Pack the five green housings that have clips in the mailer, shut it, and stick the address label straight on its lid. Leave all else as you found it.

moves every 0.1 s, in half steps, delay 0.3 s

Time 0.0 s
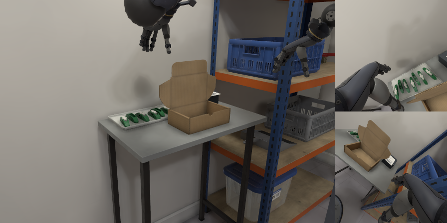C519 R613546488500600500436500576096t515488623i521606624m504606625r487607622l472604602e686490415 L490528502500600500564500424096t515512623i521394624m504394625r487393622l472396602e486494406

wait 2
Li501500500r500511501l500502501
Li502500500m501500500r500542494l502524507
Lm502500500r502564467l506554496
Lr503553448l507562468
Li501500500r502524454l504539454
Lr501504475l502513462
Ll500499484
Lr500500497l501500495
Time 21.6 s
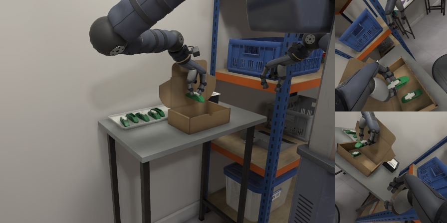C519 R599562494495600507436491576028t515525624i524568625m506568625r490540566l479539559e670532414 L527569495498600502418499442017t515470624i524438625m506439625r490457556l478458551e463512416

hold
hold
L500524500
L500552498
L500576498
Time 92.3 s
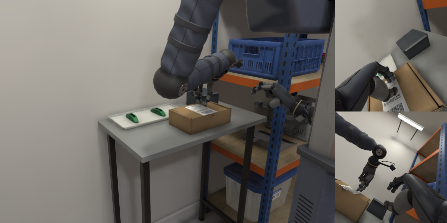C519 R585572489430535563474406523030t515525624i524569626m506569625r490540566l479539560e676531419 L536581503495600505559507420018t515469624i523437625m506437625r490460566l479461560e501541418

L513524483
L503518495
L499510496
L495500497
L491490496t501504501
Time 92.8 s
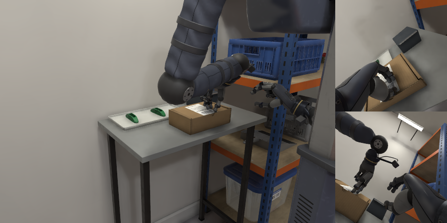C519 R585572489430534563474406523030t515525624i524569626m506569625r490540566l479539560e676531419 L544583493496600506559507420016t514468624i523437625m506437625r490460566l479461560e504543412

L479488488t500504501
L469498480t500501500
L476512482
L488520490
hold
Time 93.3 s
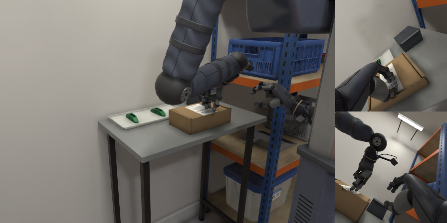C519 R585572489430534563474406523030t515525624i524569626m506569625r490540566l479539560e676531419 L541582491495600505559507420018t515470624i523437625m506437625r490460566l479461560e503542410

hold
L494500499t499500501
L489488496
L479490488e478490490
L471498479
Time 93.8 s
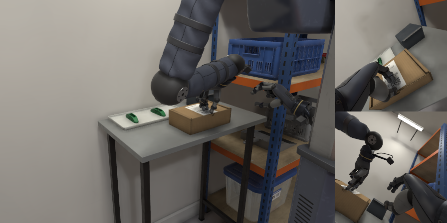C519 R585572489430534563474406523030t515525624i524569626m506569625r490540566l479539560e676531419 L539583489496600505559507419017t516469624i523437625m506437625r490460566l479461560e500541407

L476510482
L488518490
L495516497
hold
Lt500501500
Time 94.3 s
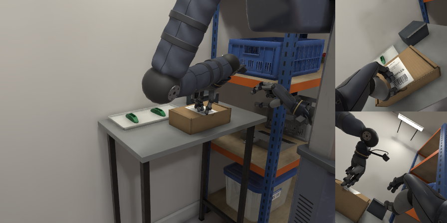C519 R585572489430534563474406523030t515525624i524569626m506569625r490540566l479539560e676531419 L534583485496600505559507419018t515469625i523437625m506437625r490460566l479461560e495539403

hold
hold
hold
hold
Lt500502500
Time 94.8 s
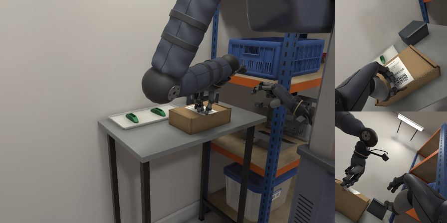C519 R585572489430534563474406523030t515525624i524569626m506569625r490540566l479539560e676531419 L534583485496600505559507419017t515469624i523437625m506437625r490460566l479461560e495539403

L496496501t500512500i500491500m500491500
L496466501t500519500i500487500m500487500
L496426501t499519499e493498516
L493396497t500508500e491496524
L491398494t500499500e493494526
L491420494e496496523
L493452497e499498516
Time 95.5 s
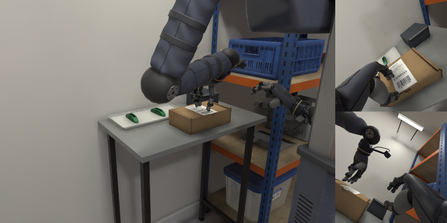C519 R584572489430535563474406523030t515525624i524569626m506569625r490540566l479539560e676531419 L533576485496600505559507420044t515484624i523426625m506426625r490460566l479461560e494539404

L496480501t500498500e502498510
hold
L500500500
hold
hold
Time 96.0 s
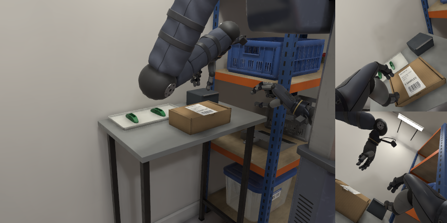C519 R585572489430534563474406523030t515525624i524569626m506569625r490540566l479539560e676531419 L531558484495600505559507420045t515483624i523424625m506424625r490460566l479461560e492538408

hold
hold
hold
hold
hold
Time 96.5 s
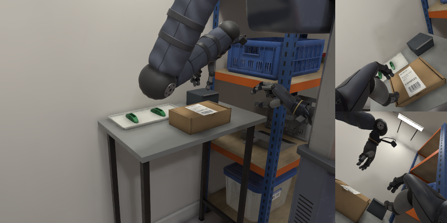C519 R585572489430534563474406523030t515525624i524569626m506569625r490540566l479539560e676531419 L531558484495600505559507420044t515483624i523424625m506424625r490460566l479461560e492538408

hold
hold
hold
hold
hold
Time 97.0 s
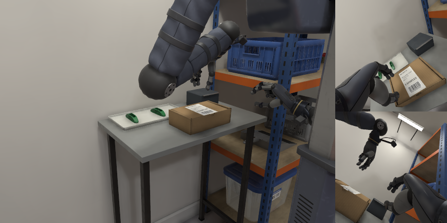C519 R585572489430534563474406523030t515525624i524569626m506569625r490540566l479539560e676531419 L531558484495600505559507420044t515483624i523424625m506424625r490460566l479461560e492538408

done
